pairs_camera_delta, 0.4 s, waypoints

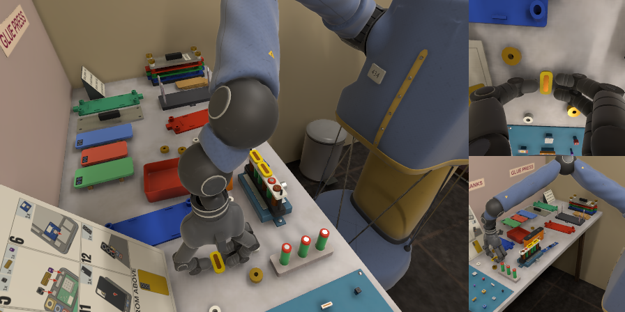R -33 216 552, 3 75 66, 93 -26 26, 26, tips 0 -25 159, 15 23 160, -15 23 160. Camera 530, -2 -75 -66

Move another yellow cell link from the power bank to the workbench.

position x=+10 y=-94 z=-56 grip=+1 thumb thumb_x=+0 thumb_y=+1 thumb_z=+0 index index_x=+0 index_y=+0 index_z=+0 middle middle_x=+0 middle_y=+0 middle_z=+0
